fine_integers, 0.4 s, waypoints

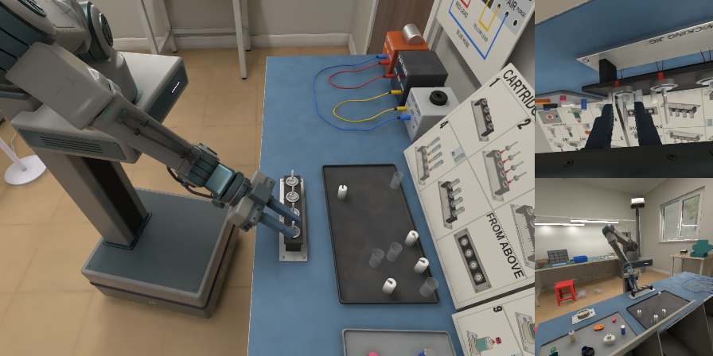R 560 -213 73, 85 -11 -52, 13 99 1, 24. Base. Camera 617 -579 652, -18 63 -76, 97 22 -4
56003,-21292,7328,1399,21152,-710,2436,0,0,0

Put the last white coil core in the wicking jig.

56353,-21118,7360,3571,21402,-1906,2436,3,0,5
